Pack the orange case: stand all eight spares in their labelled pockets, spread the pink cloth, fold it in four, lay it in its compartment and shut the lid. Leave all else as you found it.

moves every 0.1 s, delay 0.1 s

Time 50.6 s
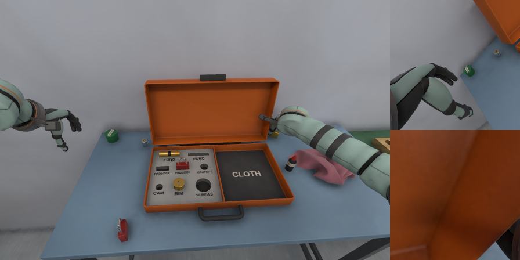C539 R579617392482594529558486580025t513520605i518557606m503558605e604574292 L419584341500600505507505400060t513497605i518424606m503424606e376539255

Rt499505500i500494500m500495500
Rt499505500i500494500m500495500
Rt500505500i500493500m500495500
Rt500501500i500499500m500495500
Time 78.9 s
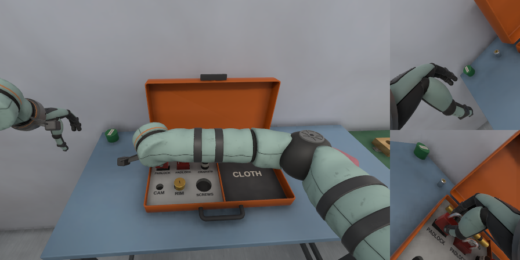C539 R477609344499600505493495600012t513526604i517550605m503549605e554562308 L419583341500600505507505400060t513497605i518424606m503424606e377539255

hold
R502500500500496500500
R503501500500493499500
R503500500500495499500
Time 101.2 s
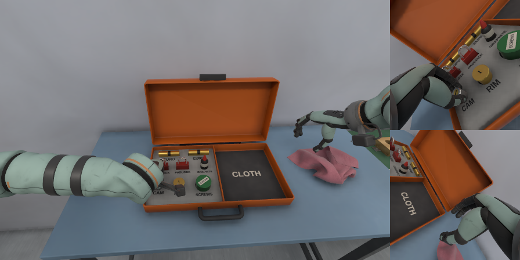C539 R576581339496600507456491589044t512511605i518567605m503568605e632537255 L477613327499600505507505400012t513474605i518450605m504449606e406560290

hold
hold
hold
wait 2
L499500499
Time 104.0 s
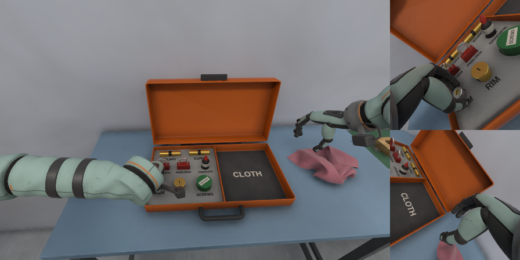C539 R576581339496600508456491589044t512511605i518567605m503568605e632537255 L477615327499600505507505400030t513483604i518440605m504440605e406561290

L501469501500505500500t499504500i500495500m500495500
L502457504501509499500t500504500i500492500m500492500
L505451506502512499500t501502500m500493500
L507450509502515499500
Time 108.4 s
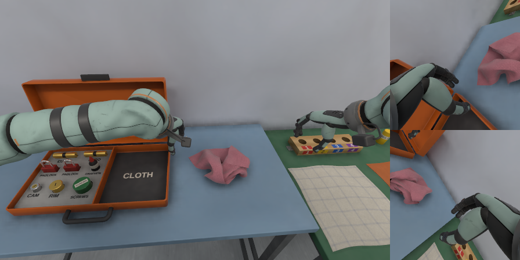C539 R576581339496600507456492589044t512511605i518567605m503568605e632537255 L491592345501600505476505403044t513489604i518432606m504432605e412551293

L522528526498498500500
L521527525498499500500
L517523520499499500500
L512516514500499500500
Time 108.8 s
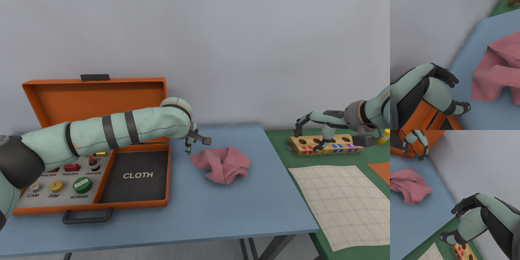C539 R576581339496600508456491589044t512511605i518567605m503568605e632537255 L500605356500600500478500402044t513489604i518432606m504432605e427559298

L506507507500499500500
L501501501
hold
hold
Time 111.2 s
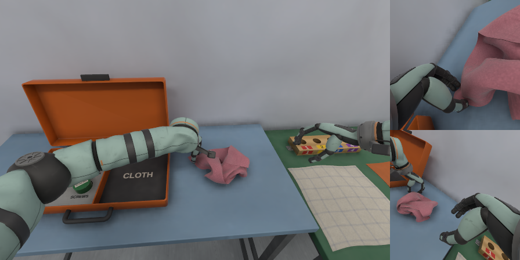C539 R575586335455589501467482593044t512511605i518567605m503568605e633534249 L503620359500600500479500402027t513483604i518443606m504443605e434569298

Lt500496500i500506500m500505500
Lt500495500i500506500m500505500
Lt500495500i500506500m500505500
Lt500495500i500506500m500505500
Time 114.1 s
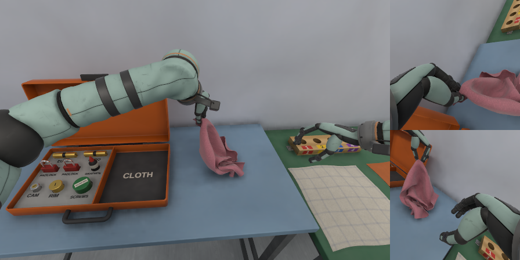C539 R575585335455589501467482593044t512511605i518567605m503568605e633534248 L506578357502600505465505406000t511469604i518460605m503459605e431547299

hold
hold
hold
hold
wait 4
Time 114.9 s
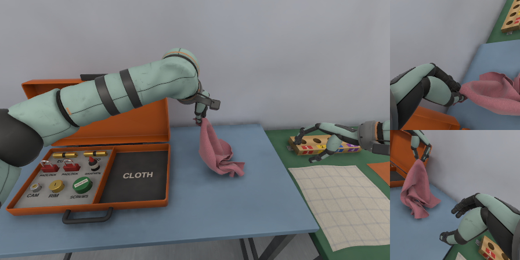C539 R575585335455589501467482593044t512511605i518567605m503568605e633534248 L506578357502600505465505406000t511469604i518460605m503459605e431547299

hold
R491501508501494497500t500505500i500495500m500495500
R482504518502489494500
R478506524503487492500t500502500i500499500m501500500
R476506526504486491500t501511498i500494499m500498499
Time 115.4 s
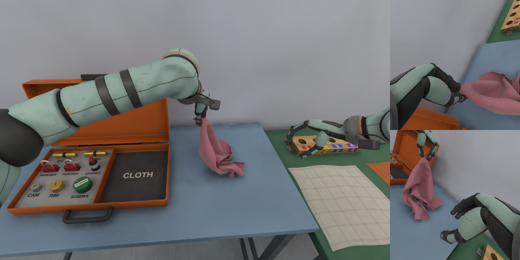C539 R570587340460592498456483588036t512515605i518563605m503564605e633541255 L506578357502600505465505406000t511469604i518460605m503459605e431547300

R475506526504485491500t500501500i500499500m500499500
R475506525504485492500t501509499i500493499m500496500
R475506524504485492500t500496501i500502501m500499501
R475506525504485491500i500502500
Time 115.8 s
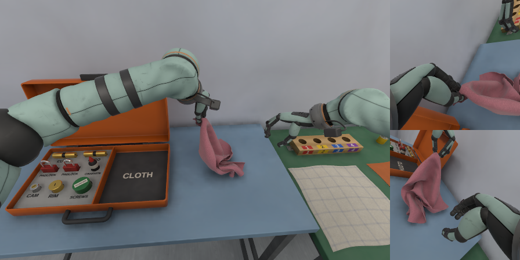C540 R560591351473596495435485575028t513521604i518559605m503562605e626553272 L506578357502600505465505406000t511469604i518460605m503459605e431547299

R475506525504485491500
R475506525504485491500
R475506525504485491500e463504533
R475507524504485492500
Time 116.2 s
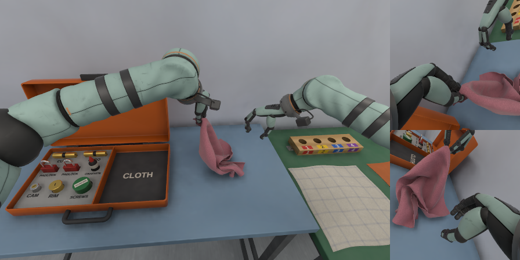C540 R550595363487599495418492556034t513516605i518563605m503562605e613559288 L506578357502600505465505406000t511469604i518460605m503459605e431546299

R475508521505485492500
R474511519505487492500
R470515519503492494500
R467519517
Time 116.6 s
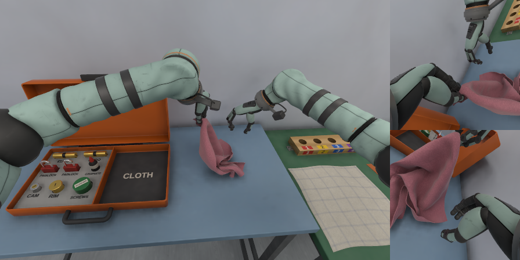C539 R539600373499600499407499537034t513516605i518563605m503562605e596561300 L507578357502600505465505406000t511469604i518460605m503459605e431547299

R470519512
R477515507
R487508503
hold
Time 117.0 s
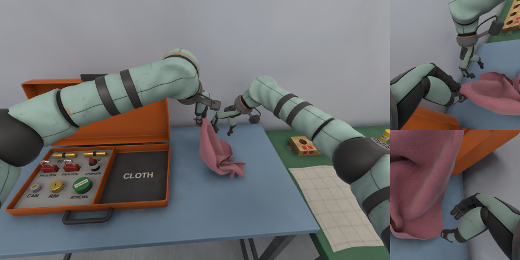C540 R527608378500600499407501536034t513516605i518563605m503562605e581564305 L507578357502600505465505406000t511469604i518460605m503459605e432546299

hold
hold
hold
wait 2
R500497499
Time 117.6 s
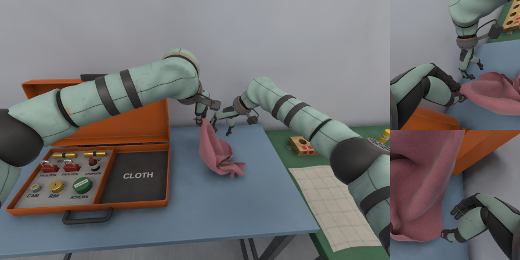C540 R527608378500600500407500537034t513516605i518563605m503562605e579564306 L507578357502600505465505406000t511469604i518460605m503459605e432546299

hold
R500498498
hold
hold
R500506498
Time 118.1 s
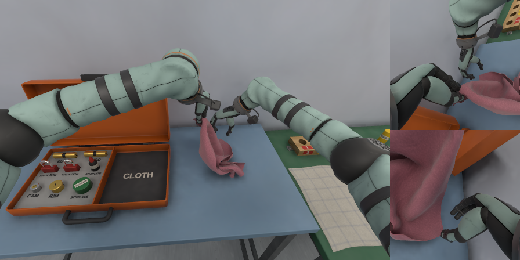C540 R527608379500600500407500537034t513516605i518563605m503562605e579564306 L507578357502600505465505406000t511469604i518460605m503459605e432547299

R500514498
R499518497
R499518497
R499516498
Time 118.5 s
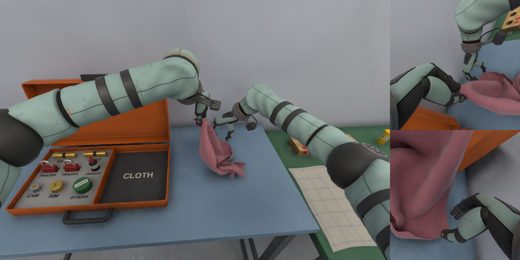C540 R527615378500600500407500537034t513516605i518563605m503562605e579567305 L507578357502600505465505406000t511469604i518460605m503459605e432547299

R500515498
R500508497
R499501498
Rt500506500i500496500m500495500
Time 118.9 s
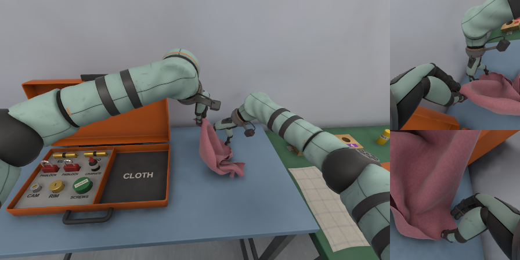C539 R527620378500600500407500537034t512516605i518563605m503562605e578570305 L507578357502600505465505406000t511469604i518460605m503459605e432547299

R500501498
Rm500495500
Rt501506500i500496501m500495500
Rt501506500m500495500
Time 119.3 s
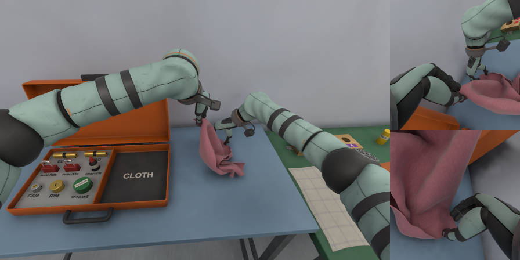C539 R527620379501600500407500537026t512519605i518559605m503557605e577570305 L507578357502600505465505406000t511469604i518460605m503459605e432547300

Ri500495500m500495500
Rt500505500i500493500m500494500
Rt500505500i500493500m500494500
Rt500506500i500494500m500494500
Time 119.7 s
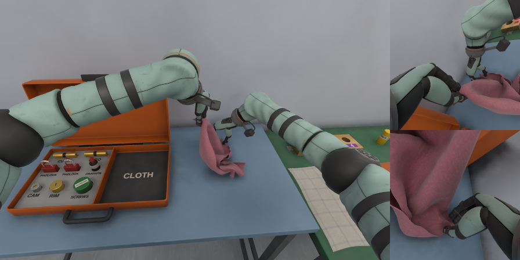C539 R527620379500600500407500537015t513525605i518554606m503551606e577570305 L507578357502600505465505406000t511469604i518460605m503459605e432547299

Rt500506500i500493500m500494500
Rt500506500i500493500m500494500
Rt500506499i500493499m500494499
Rt500507499i500493498m500494499
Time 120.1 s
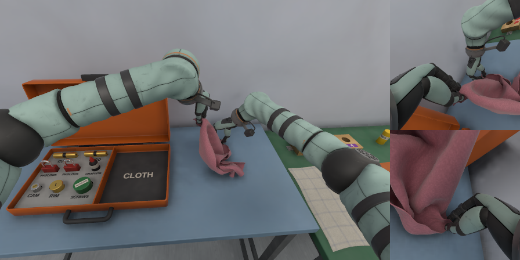C539 R527620379500600500407500537002t513531605i518546606m503544606e577570305 L507578357502600505465505406000t511469604i518460605m503459605e432547300

Rt500505499i500493498m500494499
Rt501508497i500494498m500497498
Rt502523490i498484493m501492495
Rt505535481i497476488m501488492
Rt505539478i496474486m501486492
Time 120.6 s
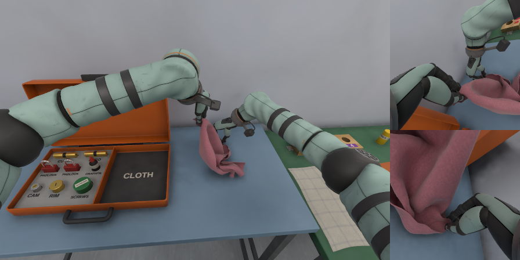C539 R527620379500600500407500537000t513531605i519544606m503542606e577570305 L507578357502600505465505406000t511469604i518460605m503459605e432547300

Rm501486492
Ri496475485
R502497498t506538477i496474485
R506489497
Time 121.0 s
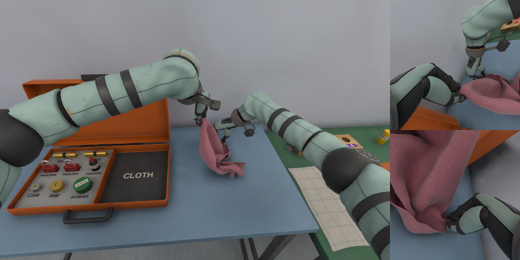C539 R527620379500600500407500537000t512532605i518543606m503542606e577570305 L507578357502600505465505406000t511469604i518460605m503459605e432547300

R511479496
R514470494
R514469494e513484499
R511475495
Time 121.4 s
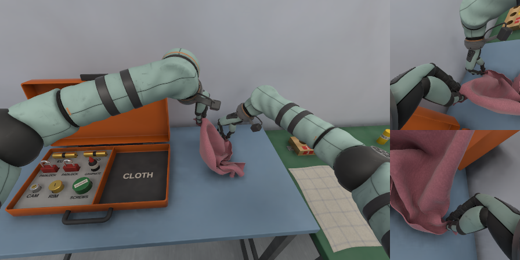C540 R531612377500600500407500537000t511533605i518542605m503541605e583567304 L507578357502600505465505406000t511469604i518460605m503459605e432546299

R506484496
R502493498
hold
hold
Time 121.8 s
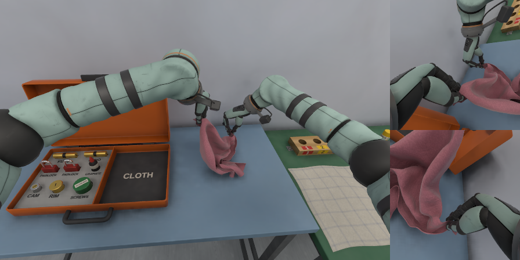C539 R535606376500600500407500537000t511533605i518542605m503541605e587563304 L507578357502600505465505406000t511469604i518460605m503459605e432547299

hold
hold
hold
R503490487500501500500 L499495491499500500500
R508482475499502499500 L500490482
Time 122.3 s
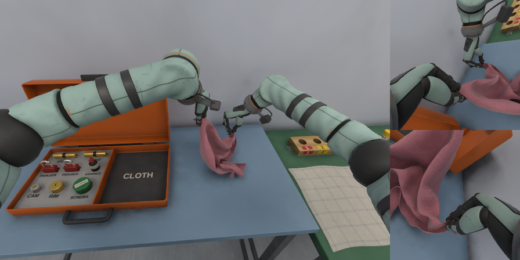C539 R535606376500600500407500537000t511533605i518542605m503541605e587563304 L507578357502600505465505406000t511469604i518460605m503459605e432547299

R513475465499504498500 L501485473498500501500
R515471458499505498500 L500482467497500501500
R515469455498505498500 L500481465497500501500
R515470456497504498500 L500481465497500501500
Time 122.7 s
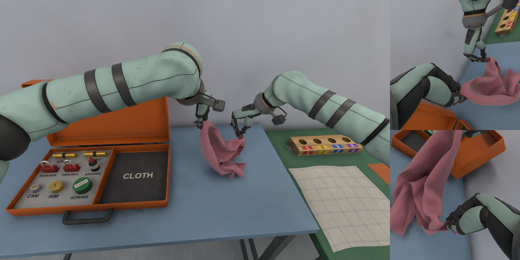C539 R540596363503600500409503542000t511533605i518542605m503541605e603558296 L507573347501600502465502406000t511469604i518460605m503459605e429542298

R515470457497504498500 L500481464496500501500
R516469457498505498500 L499481464496500502500
R516469457498505498500 L499481464496500502500
R516468457497505498500 L499481464496500501500
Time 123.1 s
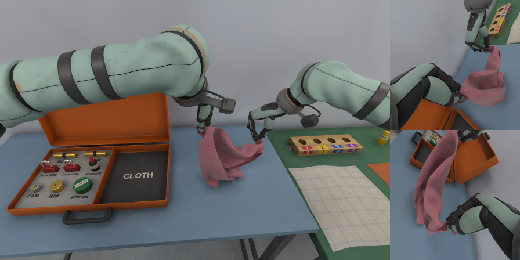C539 R547584344506600497413506548000t511533605i518542605m503541605e617548285 L507565331499600498465498406000t511469604i518460605m503459605e427532296

R516468458497505498500 L498482464496500501500
R516468458498504498500 L498482464496500501500
R516468458498504498500 L498482464496500501500
R516469458498505498500 L498482463496500501500
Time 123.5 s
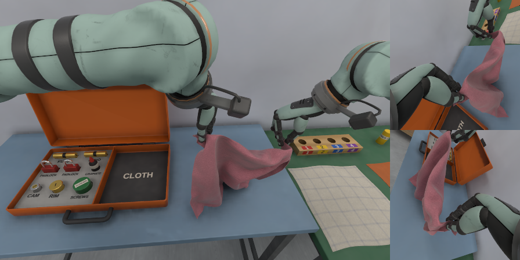C539 R555570327508600495417510554000t511533605i518542605m503541605e626537270 L507558316498600493465493407000t511469604i518460605m503459605e426522293

R516468457498505498500 L498483463496500502500
R517467457497504497500 L497483464497500502500
R516467458497504497500t507537478 L497483465497500501500
R515469460498504498500 L498485467496500501500e502484490
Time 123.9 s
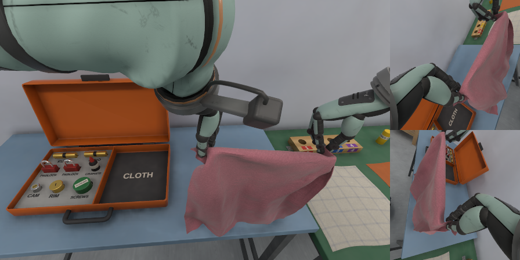C539 R563557309511599492421514560000t511533605i518542605m503541605e630528253 L507551301495599489466488407000t511469604i518460605m503459605e426511288

R513474466498504499500 L498487473496500501500e502489493
R511480475498503498500 L497491480
R507488487 L497494490
hold
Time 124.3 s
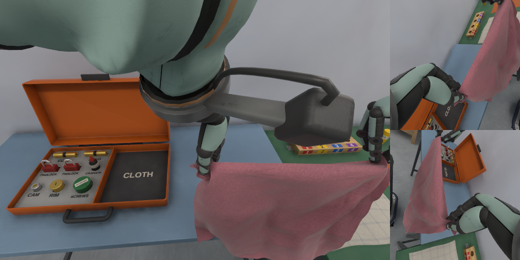C539 R568546294513599489425517564000t512533605i519543606m503541605e631523239 L507546289495599484466484407000t512468604i519459605m503459605e427504284

R502498500
hold
hold
hold
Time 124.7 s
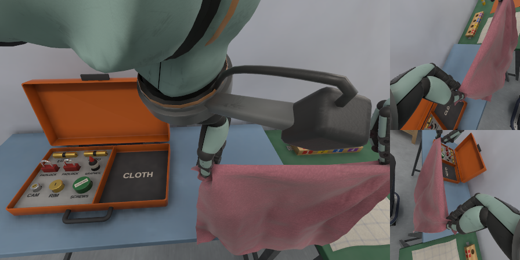C539 R569545293513598488425517564000t512534605i519543606m503541605e631523238 L507545288495599484466483408000t513468604i519458605m503459605e427504283

hold
R502499499
hold
hold
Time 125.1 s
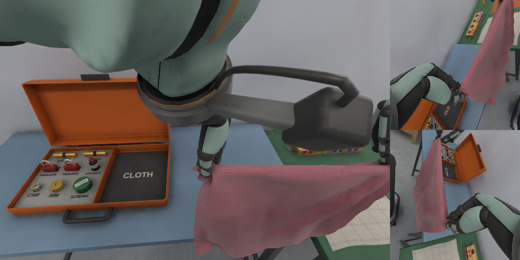C539 R569545293513598488425517564000t512534605i519543606m503541605e631523238 L507545288495599484466483408000t513467604i519458605m503459605e427504283

hold
hold
hold
hold
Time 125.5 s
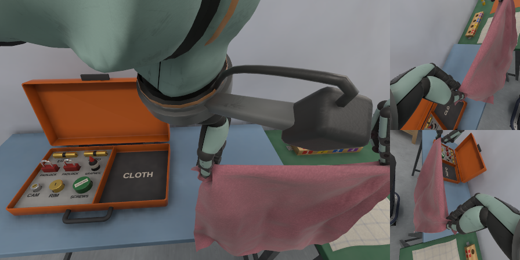C539 R569545293513598488425517564000t512534605i519543606m503541605e631523238 L507545288495599484466483408000t513467604i519458606m503459605e427504283

R502512501 L496513501
R502528502 L496528502
R502540504 L496540504
R501547507 L496548507
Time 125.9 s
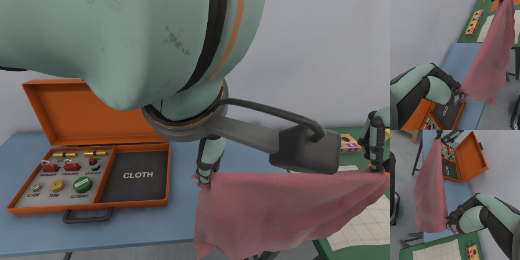C539 R569551294513598488425517564000t512534605i519543606m503541605e631523236 L507551289495599484466483408000t513467604i519458606m503459605e427507285

R501550512501500500500 L496550512e500538520
R501548517 L496548517e498543520
R501545523502499500500 L495546523502501500500
R500542529503499501500 L494544528503501499500
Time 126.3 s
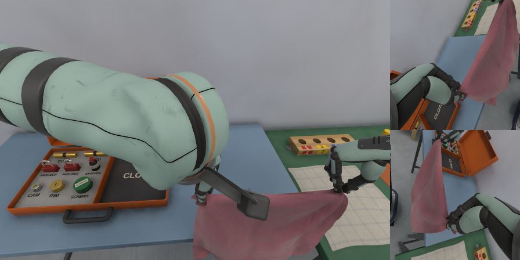C539 R568573299512599488425517564000t512534605i519543606m503541605e631524238 L506573294495599484466483408000t513467604i519458606m503459605e427521293

R500540532503500501500 L494541532503500499500
R500538535503500501500 L494538535503500499500
R500536537504500501500e497522535 L494536537504500499500
R500533539504500501500e495522534 L494534539504500499500t505465480
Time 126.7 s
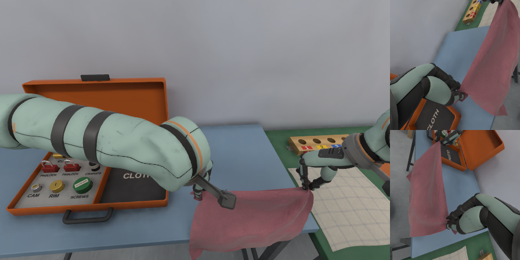C539 R567591313509599490424513564000t512534605i519543606m503541605e632532252 L505591308496599487465487407000t513467604i519458606m503459605e424539297

R499530542503500501500 L493532542504500499500
R499528544503500501500 L493529544504500499500
R499524546504500501500 L493525546504500499500
R499520547504500502500 L493521548504500499500
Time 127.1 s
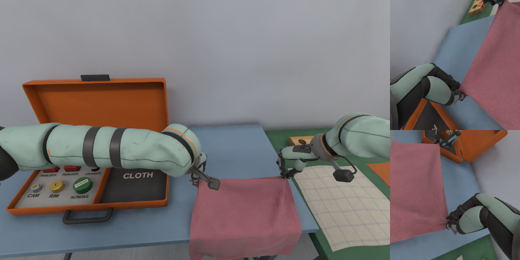C539 R566605331505600494424508564000t512534605i519543606m503541605e629542267 L504605326498600492465491407000t513467604i519457606m503459606e422554297

R499517549503501502500 L492518549504500499500t505466479
R499515550503501501500 L492516550505500499500
R499514549504500501500 L492515550505500499500
R499514547504500501500e473521529 L493514547504500499500
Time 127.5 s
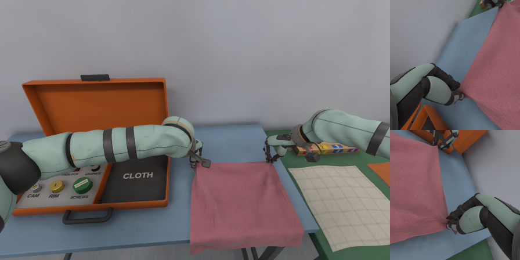C539 R564613353502600496424503565000t512534605i519543606m503541605e621554280 L502613347499600496465496406000t513467604i519457606m503459606e425562297

R499511540 L493512541
R499508534 L493509535
R500507529 L494507529
R500505524 L494506523
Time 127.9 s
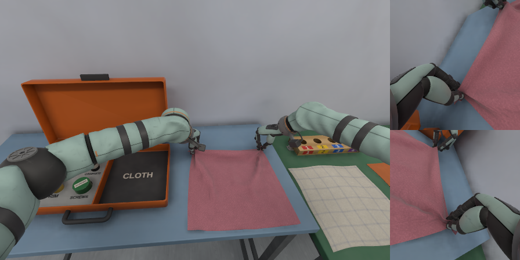C540 R563618370500600499424500565000t512534605i519543606m503541605e609561291 L501618365500600498465499406000t513467604i519457606m503459606e434566298

R501503513 L495504514
hold
R502502500
hold
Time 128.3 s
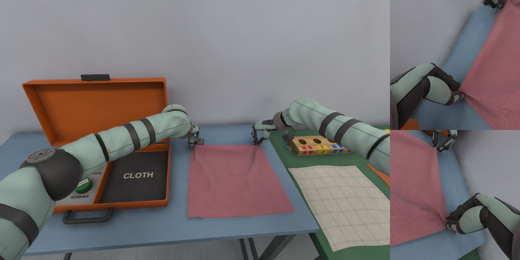C539 R562619378500600500424500565000t512534605i519542606m503541605e603564296 L501620372501600499465499406000t513467604i519457606m503459606e440567299

Ri496476486 Lt505466480i495526485
Rt504525487i497486492m501495496 Lt503477488i497516492m501505496
Rt502501497i499508500m500511499 Lt501499498i499496499m500489499
Rt501483500i499519500m500521500 Lt500516500i500481500m500479500
Rt500479501i498520500m500519500 Lt500520501i499479500m500481500
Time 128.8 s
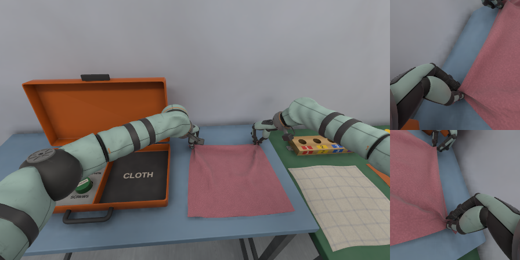C539 R562620378500600500424500565000t512535604i520544606m503544605e603564296 L501620372501600499465500406000t513466604i519456606m503456605e439567299

Rt500480501i498520499m501515500 L497500499501500500500t499521501i500480498m501485500
Ri498515499m501509500 Li498485498m501494500
Rt500494499i498511498 Li499493499m500498500
Rt500496500i499506499 Lt500504500i500501501
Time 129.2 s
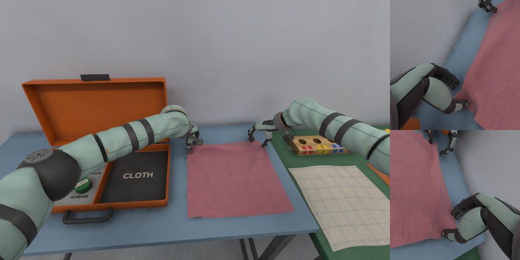C539 R563620378500600500424500565036t513516604i517565605m504563605e603564295 L500620373500600500465500406038t513485604i518434604m504436605e439567299

Rm500503501 Li500505501
Rt500507500i501496501m499500500
Rt501520497i501487501m500496500 Lt500501500i500503500
Rt503532491i501479498m500491498
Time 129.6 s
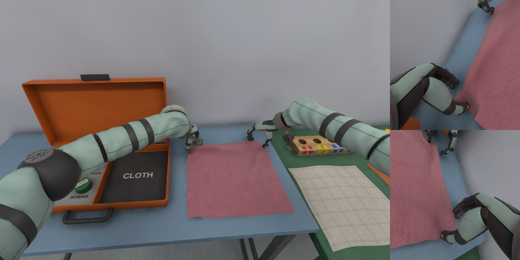C539 R563620378500600500424500565040t513515604i516570604m504565605e603564295 L500620372500600500465500406040t512488604i517435605m503436605e439567299

Rt503531488i500478496m500489498 Lt500499501
R500498499t502519492i500486496 L499498499t500504501i500496500m500496500
R501487500t500499500i500499500m500499500 L498489499t500507500i500493500m500492500
R503475500t499481506i500510502m500510502 L497479498t500508500m500494500
